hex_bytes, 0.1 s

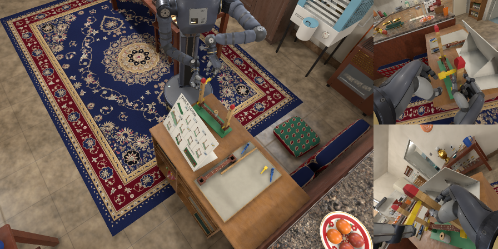R 155 1268 1016, 64 6 -76, -76 0 -64, 6, tips 16 34 123, 16 64 125, 7 45 63, -10 42 56, -22 42 51. L 203 1213 1079, -27 93 -26, -69 0 72, 13, tips 15 -28 124, 15 -67 125, 7 -44 70, -10 -41 63, -22 -39 56. Base. Camera 1499, 4 87 50, 100 -4 0

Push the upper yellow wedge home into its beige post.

7FE78C800800800800FFF800800800800800800800800800800800800800800800821814818800800800DE5800800800800800800800800800800800800800800800800800800
